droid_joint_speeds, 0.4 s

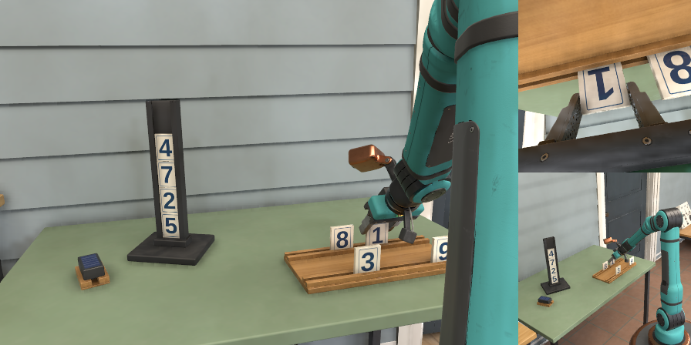R joints 25 3 126 64 22 -84, 699 -213 62, 69 4 -72, -6 100 0, 57. Camera -139 213 413, 96 -17 -23, -18 -98 -2

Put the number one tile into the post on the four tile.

[0.00, -0.01, -0.01, -0.07, 0.01, 0.08, 0.59]
